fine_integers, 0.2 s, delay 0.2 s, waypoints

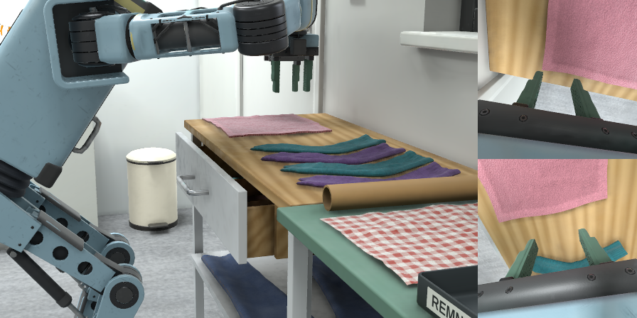R 529 -154 900, -1 3 -100, 100 3 -1, 65. L 608 118 865, -1 -3 -100, -100 -3 1, 46. Base. Camera 4 -1625 1085, 25 94 -22, 97 -26 0
52882,-15370,90033,-21707,-22396,-224,6523,60812,11833,86476,22362,-21661,183,4563,0,0,0

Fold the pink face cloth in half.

61205,-11405,85033,-21919,-22031,-503,4633,62289,10398,84076,22623,-21723,-12,4569,-12,8,0
